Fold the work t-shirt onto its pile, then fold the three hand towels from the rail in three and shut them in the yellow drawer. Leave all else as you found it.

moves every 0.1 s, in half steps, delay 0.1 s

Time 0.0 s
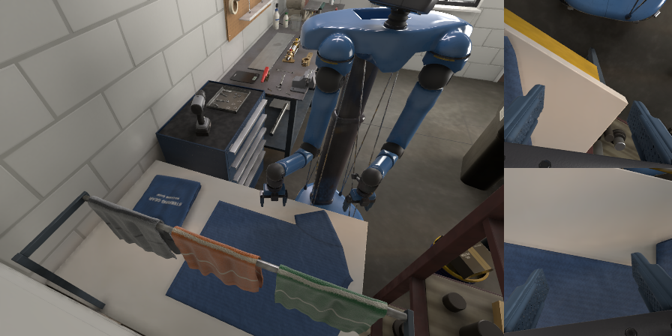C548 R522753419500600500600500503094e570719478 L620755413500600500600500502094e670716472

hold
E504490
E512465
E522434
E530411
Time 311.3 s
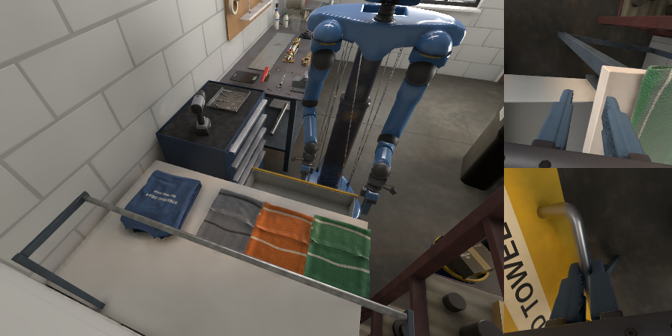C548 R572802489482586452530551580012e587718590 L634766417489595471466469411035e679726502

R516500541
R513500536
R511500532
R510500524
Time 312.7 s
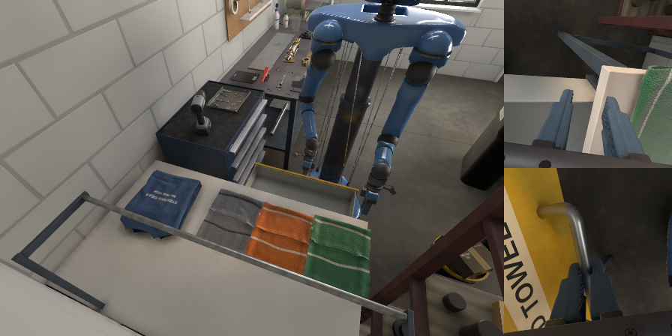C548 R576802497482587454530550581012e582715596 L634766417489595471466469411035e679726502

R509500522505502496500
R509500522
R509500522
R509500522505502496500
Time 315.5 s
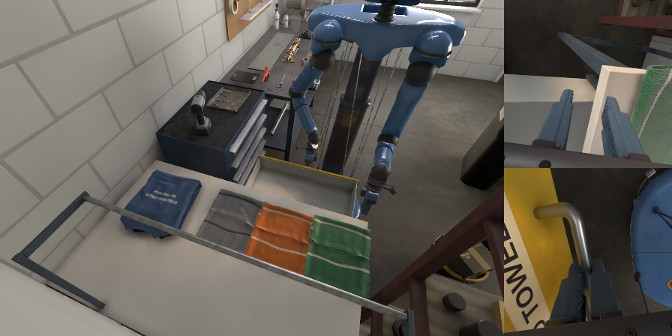C548 R582802515486592464532539586012e567709602 L634766417489595471466469411035e679726502

R508498521503502496500
R508498521505502496500
R508498521
R509498522
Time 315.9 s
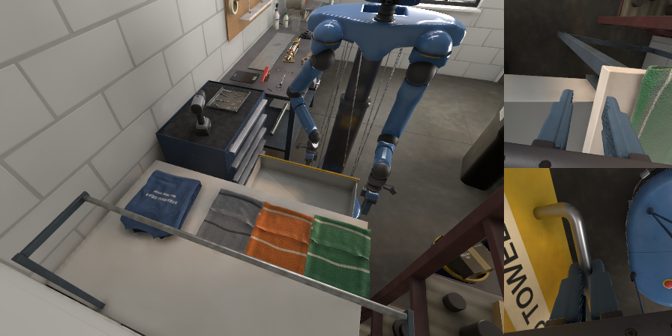C548 R583802517487593466532537587012e564709602 L634766417489595471466469411035e679726502

R508498521503502496500
hold
hold
R501498502500500500500
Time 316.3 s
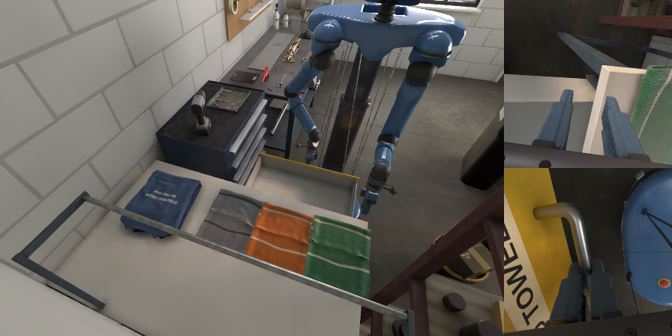C548 R584802519487593466533536587012e560708601 L634766417489595471466469411035e679726502

hold
hold
hold
hold
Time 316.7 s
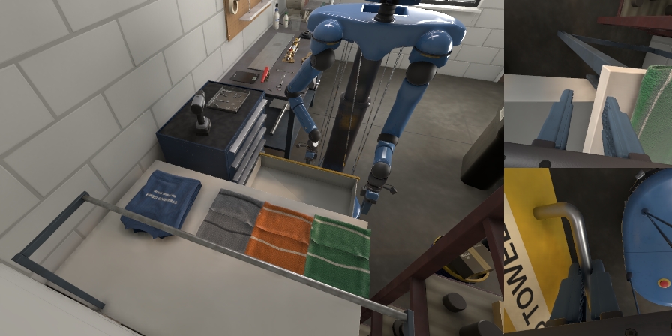C548 R584802519487593466532536587012e561708601 L634766417489595471466469411035e679726502

R500500500
hold
hold
hold
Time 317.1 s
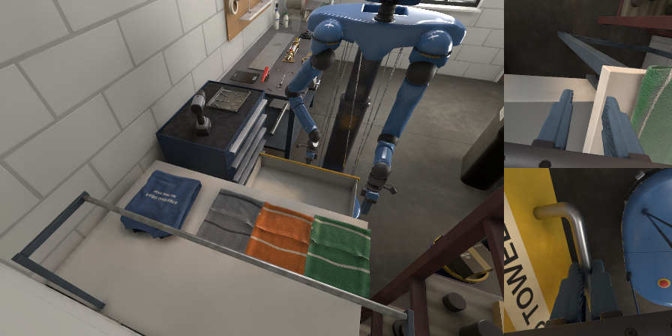C548 R584802519487593466532536588012e561708602 L635766417489595471466469411035e679726502

R500500500500500500518
hold
hold
hold
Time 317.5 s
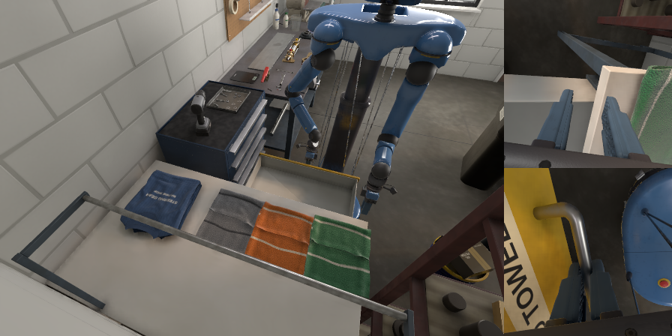C548 R584802519487593466532536588012e561708601 L635766417489595471466469411035e679726502

hold
hold
R502496504
R507486514501502497500
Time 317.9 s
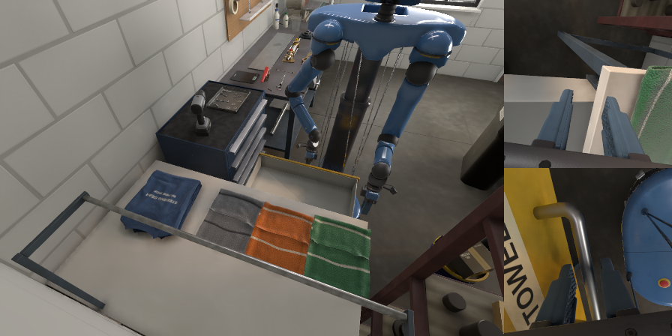C548 R584802519487593466532536588030e561708601 L634766417489595471466469411035e679726502

R509474522
R507460523502500499500
R506450517502500499503
R504440509502500499500
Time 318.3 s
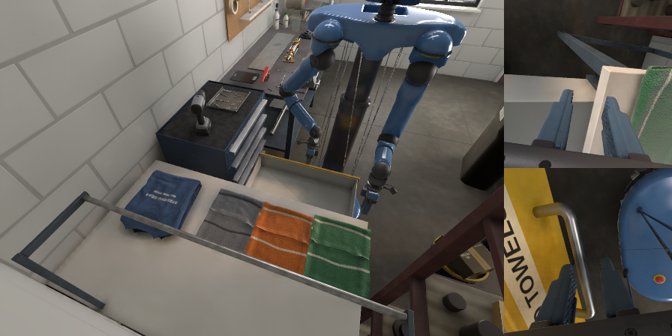C548 R585795523488594467533535588030e546704598 L634766417489595471466469411035e679726502

R503436501504500500504
R503436492510500497500
R499438485511502495500
R500440478511502495500
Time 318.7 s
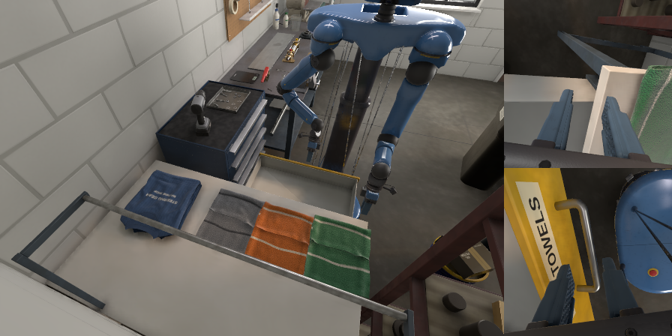C548 R586781523490596472534530589034e558702608 L634766417489595471466469411035e679726502

R501444470513500496504
R500454455
R499464443505500497500
R499474438
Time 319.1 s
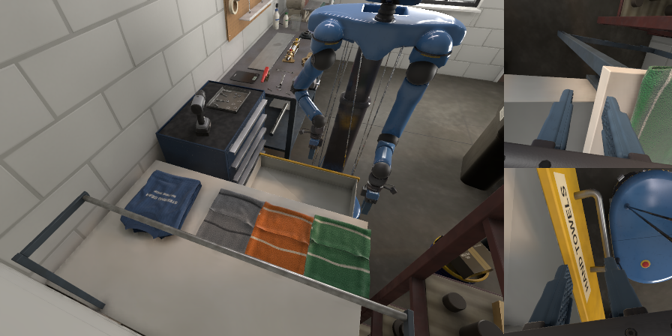C548 R586770516492597479535523591038e572708606 L635766417489595471466469411035e679726502

R498478436502500499503
R500482436
R500486433
R500488431502500499500
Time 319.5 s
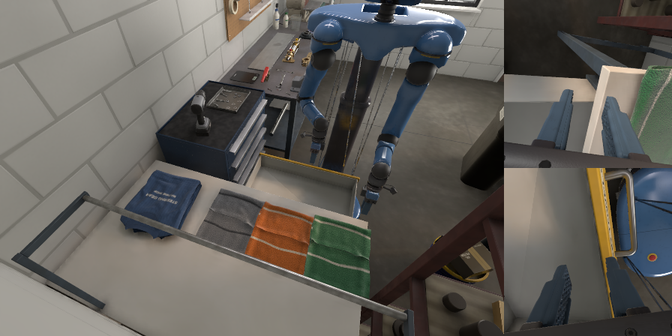C548 R586765502494598481536520591041e580717593 L634766417489595471466469411035e679726502

R498488432502500499503
R498492432
R500494433 L499498498
R500494433 L499496498
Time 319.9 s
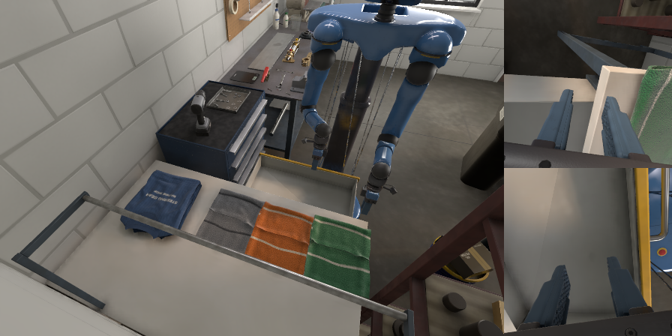C548 R585763485494598482536519591044e584725572 L634766417489595471466469411035e679726502

R500496433 L500496496502500499503
R500496431 L498494492
R500496431500500500503 L497492490502500499505
R500498433 L497492490504500498500
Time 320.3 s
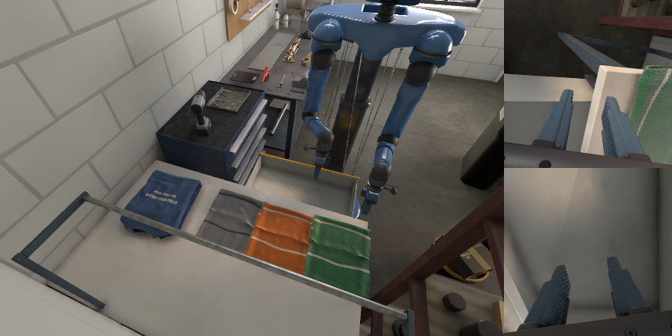C548 R586762470494598482536519591044e585727556 L634765415489595472466470411040e678725500

R502498432500500500504 L497492490504500498500
R502498432 L496490488504500498500
R500498433 L496492487504500498505
R500498433 L495492485
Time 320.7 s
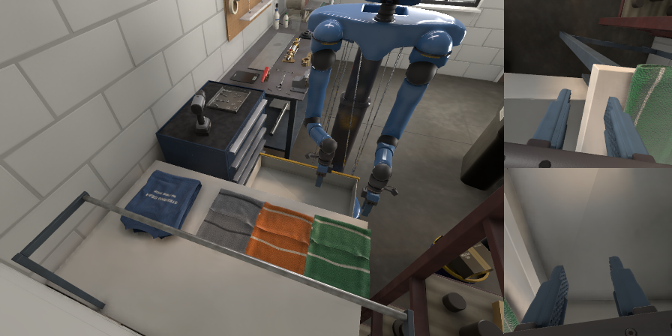C548 R586762457494598482536519592048e585726544 L634763413490596474466473410040e677725497

R500498431 L495494485504498498500
R500498431 L497494484
R500498433 L496496482503500501503
R499498434 L493498481504500500500
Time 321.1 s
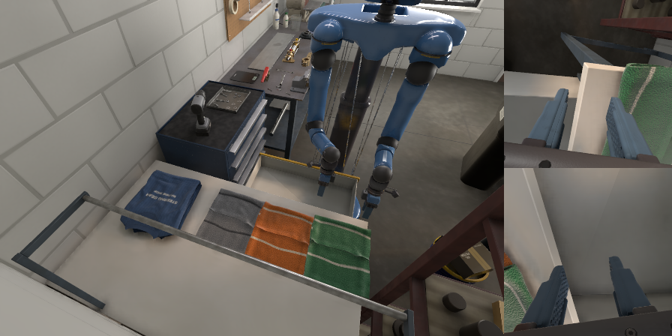C548 R586762442494598482536519592048e586724530 L632762410492597476466475409045e674723492

R496500433498500501503 L491500478
R495502431 L492502475502500499500
R494504434 L490504471502500499500
R493506441 L489504470502500499500
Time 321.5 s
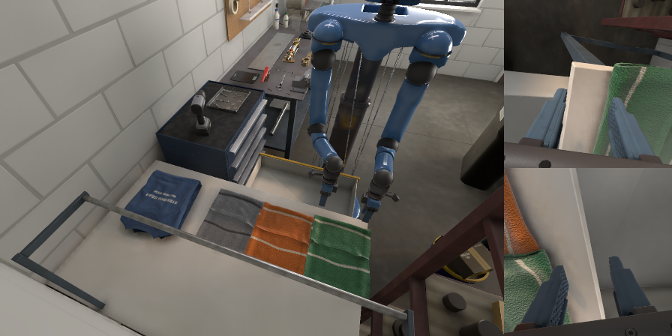C548 R585762425494598482536519591048e586718512 L631762404492597479466477409048e671721485

R493510450 L490506471502500499503
R494510461 L493504477502500499500
R497508470 L494502483
R499504485 L496502491
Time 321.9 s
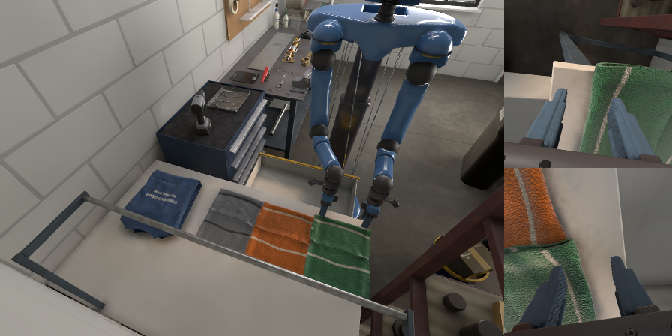C548 R583765414494598482536519591051e586713504 L629764398493598480466479408049e669718480

L499500498
hold
hold
R500498500
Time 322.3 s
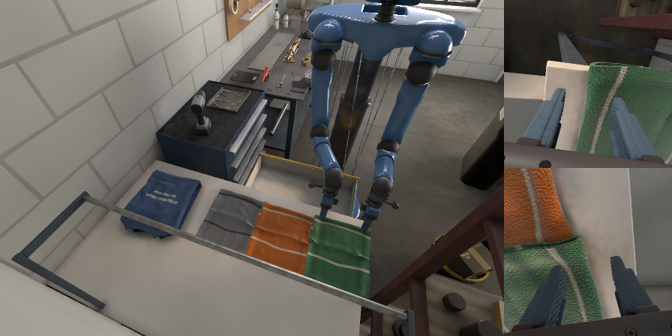C548 R583765413494598481536520591051e586713504 L628764397493598480466479408051e668718480

hold
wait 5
L498498501
hold
hold
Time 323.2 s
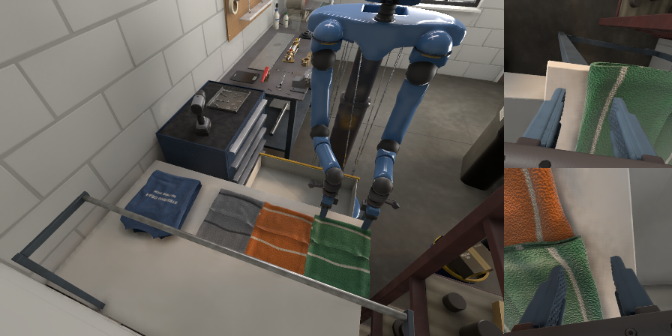C548 R583765413494598481536520591051e586713504 L628764398493598480466479408051e668718480

R500500500 L500502500
R500506500 L499508498
R501512497 L498514496
R502518495 L497520495500502500500
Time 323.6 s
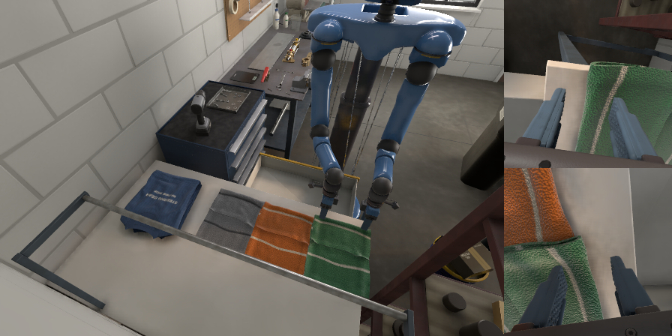C548 R583766413494598481536520591051e586713504 L628765397493598480466479408051e668718480

R501520493499498503500 L499522494
R499518494 L500522496
R500516496 L498520496
R501512497 L498514496
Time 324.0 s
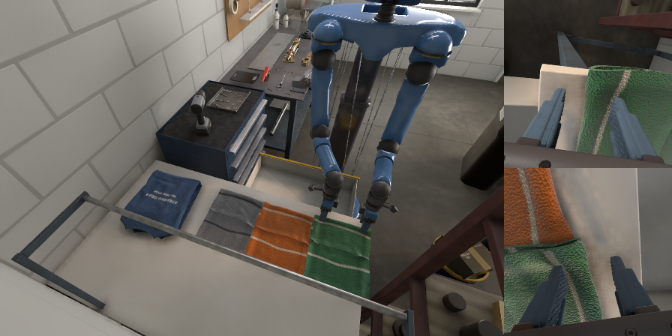C548 R584770412493598481535520592051e586712503 L628769396492598480465479409051e668718479

R500508500 L499508498
L500504500
R500500500
hold
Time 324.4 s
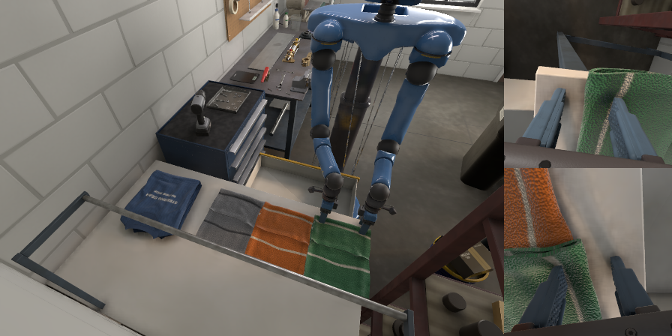C548 R584772411493598481535520592051e586712502 L627772396492598480465479409050e668718478

hold
R500500500 L500502500
R500504500 L500506500
L499510498
hold
R500506500
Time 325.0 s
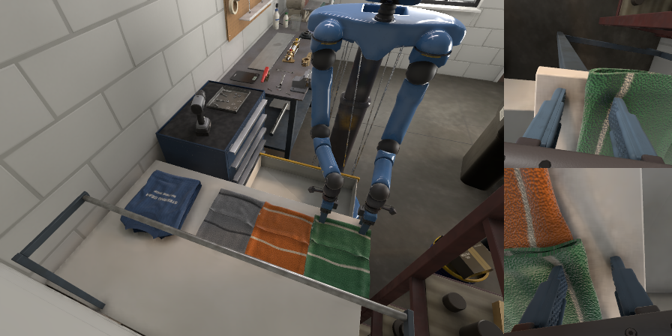C548 R584772411493598481535521592050e586712502 L627772396493598480465479409051e668717478

hold
L500508500500500500500
hold
R499506498500500500495 L499508498500500500495
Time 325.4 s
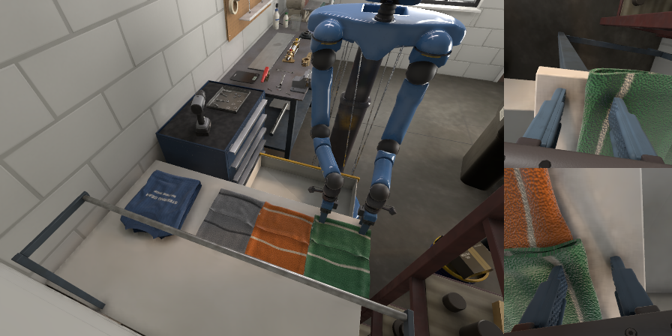C548 R584772411493598481535520592050e586712502 L627772396493598481465480409050e668717478

R498504496
R498504496500500500490 L498508496498500501490
R497504495 L497506495
R496504493498500501486 L497506490498500501495
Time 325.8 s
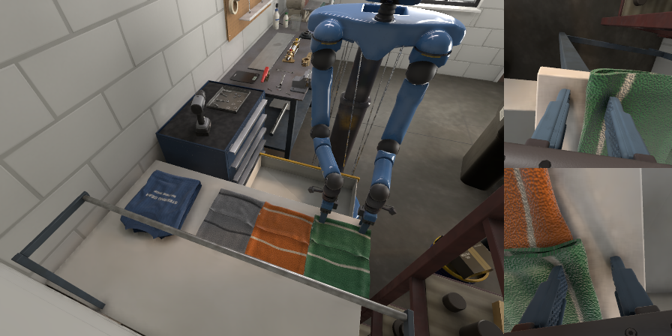C548 R584772411493598481535520592041e586712501 L627772396493598481465480408041e667717478

R496502493 L497504490
R499502494500500500495 L498504492498500501495
R498502492 L498504492
R499502494500500500495 L496504493498500501495
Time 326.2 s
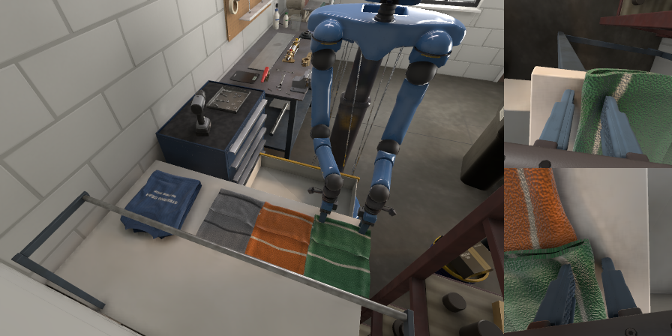C548 R583772410493598481535520592031e586711501 L627772395493598481465480409032e667717477

R497504495
R497504495500500500495 L497504495500500500495
R497504495500500500496 L499504494
R498504496500500500496 L499504494500500500494
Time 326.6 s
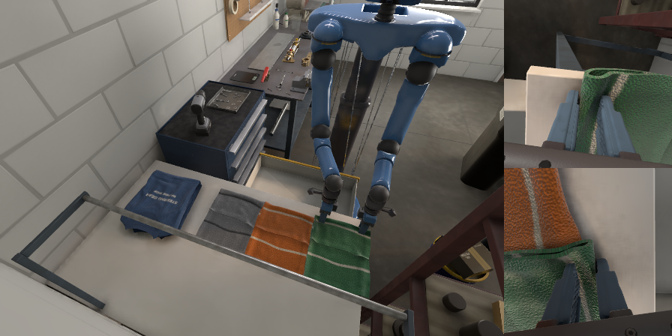C548 R583772409493598481535521592022e586710500 L627772394493598481465480409023e667716476

R498504496 L499506494
R497504495500500500490 L498506496500500500495
L498504496
R497506495500500500493 L499506494500500500495
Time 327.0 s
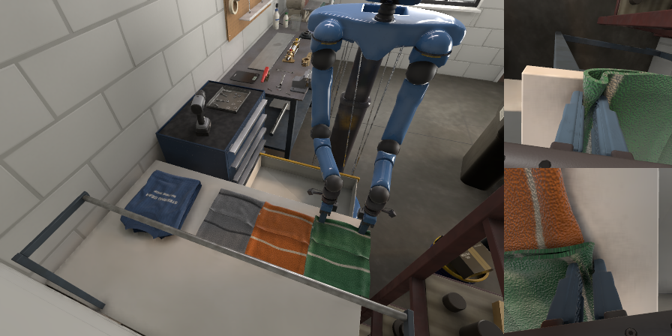C548 R582772408493598481534521592014e586710499 L626772393492598480465479409014e666716475

R497506495 L499506494
R497506495500500500496 L499508494502500499496
R497506495
R497506495 L500508496502500499495
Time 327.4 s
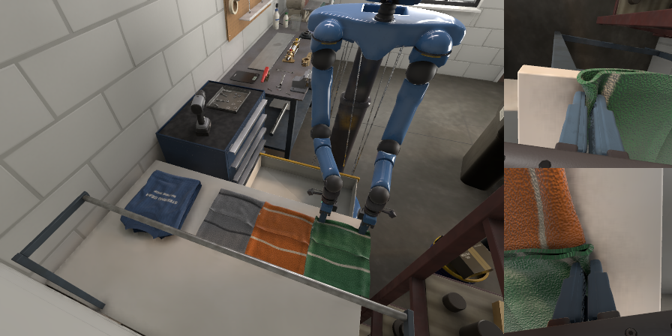C548 R582772407493598480534521591008e586709498 L626772392492598480465479409009e666715474

R496506493 L499508494500500500495
R497508495
hold
L502508499
hold
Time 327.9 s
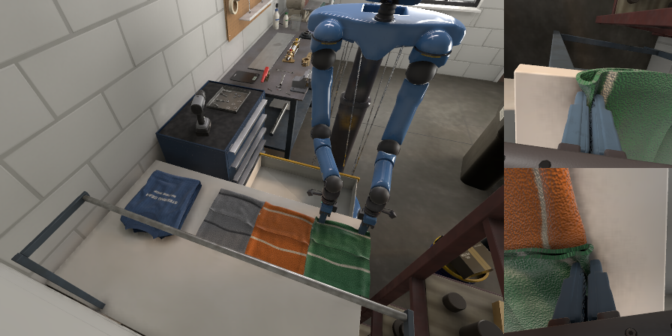C548 R582772407493598480534522591008e585709498 L626772391492598480465478409006e666715474

hold
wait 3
R497496495 L500498496
R496484491 L498486492
R496470487498500501500 L497472486497498499500
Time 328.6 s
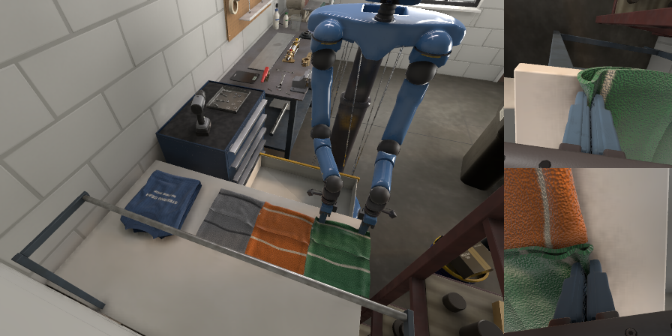C548 R582771406493598480534521591007e585709498 L625771391492598480465479409005e666715474

R495458485496500502500 L495458485
R494446483495500503500 L492446484496500502500
R494442483495500503500 L494442483495500503500
R494440483495500503500 L494442483492500502500
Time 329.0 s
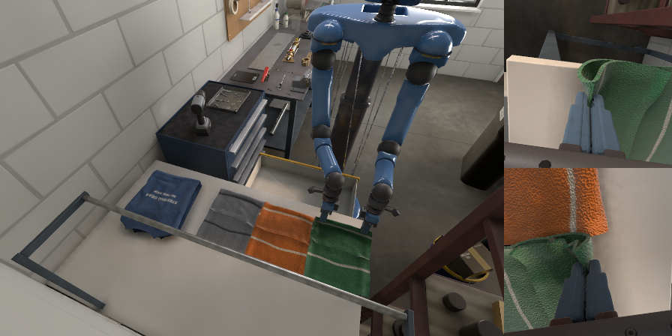C548 R580760402491597477534525591006e585707495 L624760387492597477466476409005e664713471

R493442481495500503500 L493442481492500502500
R492442479493500504500 L492442479493500504500
R490442480490500503500 L492442479491500504500
R491442482488500504500 L491442482490500503500
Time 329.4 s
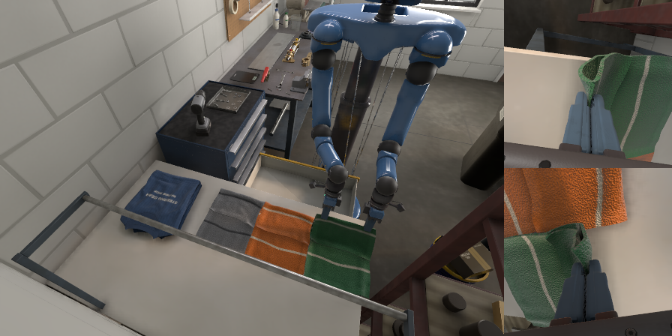C548 R579748398489595472533530589006e585706494 L623748383490595472466470411005e663712469

R490440480489500505500 L488440481488498504500
R491440482489500505500 L489440483487498506500
R490440485488500504500 L490440485487500506500
R492440488487500504500 L491438487487500504500
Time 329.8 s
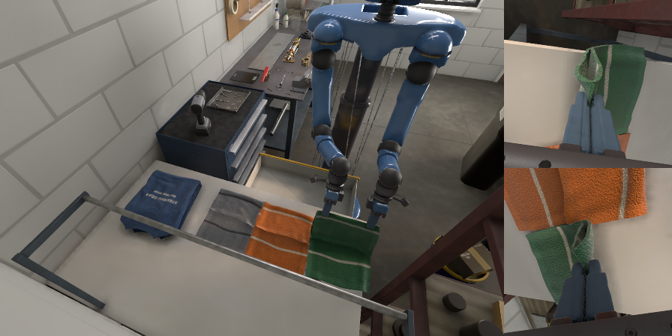C548 R576733394486592463532539586006e585704491 L620734378486592463468460414005e662710466

R491438491486500507500 L493438490487500504500
R493440499487500506500 L493440499487500504500
R495438504487500504500 L494438505485500505500
R495438509485500505500 L495438512485500505500
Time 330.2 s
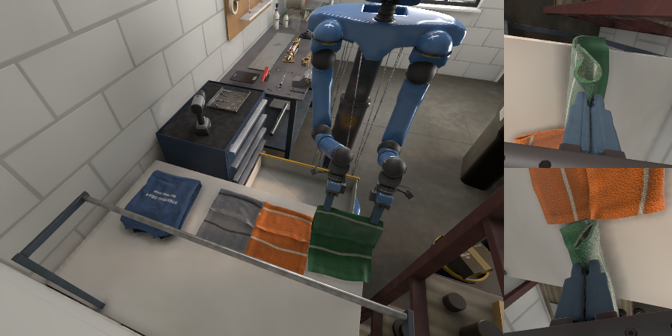C548 R575722393483588455531548582006e585704491 L619722377484588455469452418005e661709466

R494440514483500506500 L494440514485500505500
R493440517483500506500 L493442517485500505500
R493442521485500505500 L492442520485500505500
R493446526487500504500 L490444525485500505500
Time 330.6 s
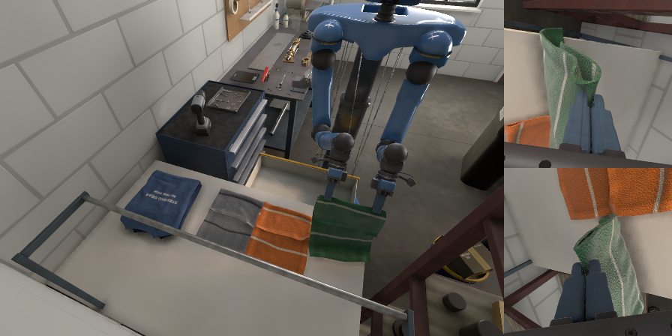C548 R573707397479580443528560575006e585707495 L617707381480580444472440425005e660710468

R491450531487500506500 L491450531485500505500
R491460540489500505500 L492460542489500505500
R493470550491500504500 L493470548493500504500
R493478555 L495478554494500501500
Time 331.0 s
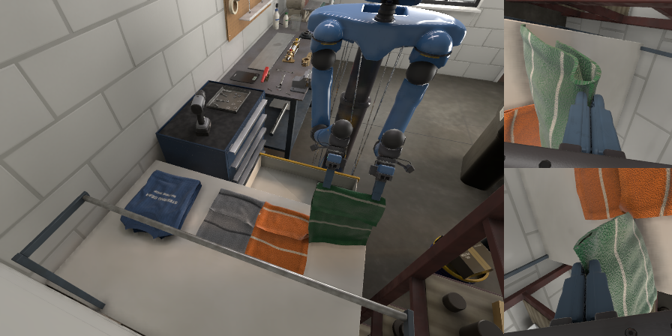C548 R572698404476574437526567570006e585709498 L615698388477575437474433430005e659712471

R497484557496500502500 L497484557495500503500
R498488559 L497486557496500502500
R501490560498500501500 L499490556498500501500
R501490560498500501500 L499492556498500501500
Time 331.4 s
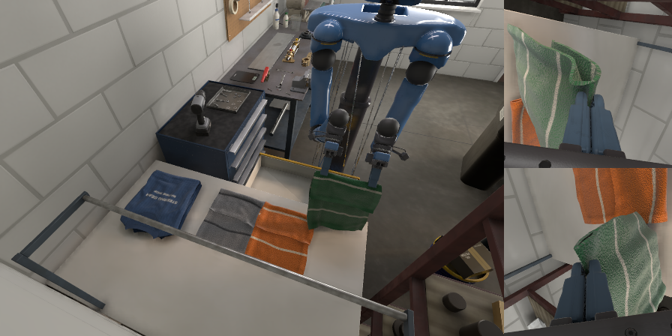C548 R571695418476572435525569568006e585715506 L614695402476572435475431433005e659715479

R501494560498502501500 L500494558
R501496560 L500496558
R501500560500500500500 L498500559
R498506559 L498508559
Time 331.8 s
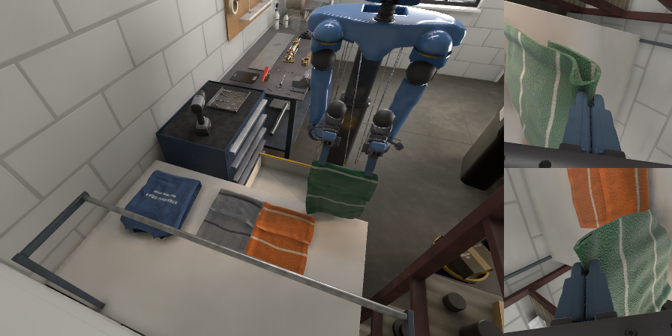C548 R571694430475571435525570567006e585718512 L614694414476572435475430433005e659717484

R497516557502500499500 L497516557
R499524556504500498500 L499524556504500498500
R500530554505500497500 L500530554505500497500
R501536548506500499500 L504536549505500497500
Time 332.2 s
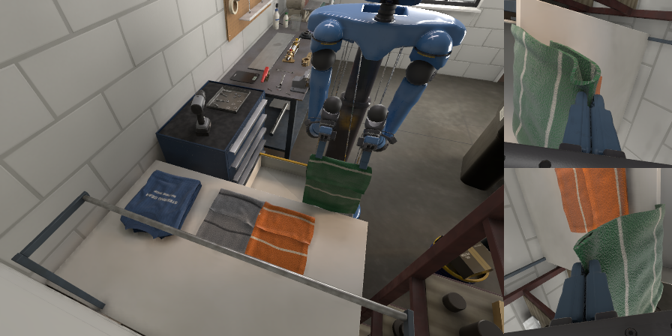C548 R571698443476573436525569568006e585722522 L614698427477573436475432432005e661721493

R504540545508500498500 L506540544506500499500
R508546539509500496500 L508546539508500498500
R508550534509500496500 L508550534509502496500
R507550528510500497500 L507552528509500496500
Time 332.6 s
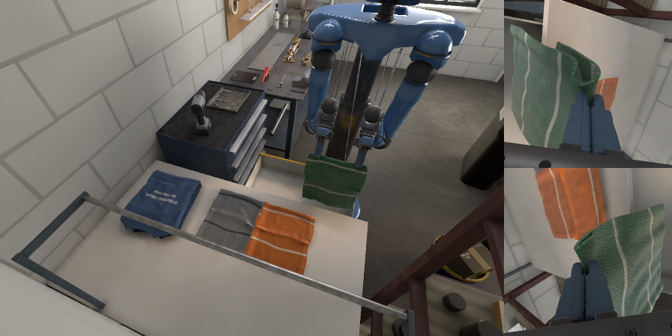C548 R572709453478578441527563573006e585726538 L615709437478577440473436428005e670725502

R506546522510500497500 L505548520510500497500
R505538515507500496500 L504538513508500498500
R503528510505500497500 L504526512505500497500
R501516506 L502514508504500498500
